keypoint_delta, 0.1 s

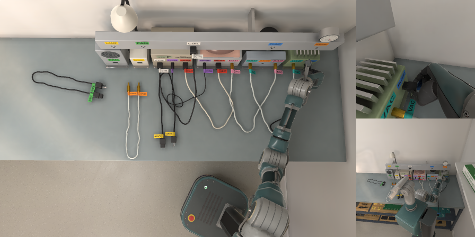R 614 1230 393, 5 79 61, 100 -1 -7, 10, tips 15 29 123, 16 63 125, 6 45 63, -10 43 56, -22 42 51. Base. Camera 2125, 0 99 13, 100 0 0

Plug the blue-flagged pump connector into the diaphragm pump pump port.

R500500500510499499490500501t504531487i506468484m500500500r500499500l500500500 B500500500
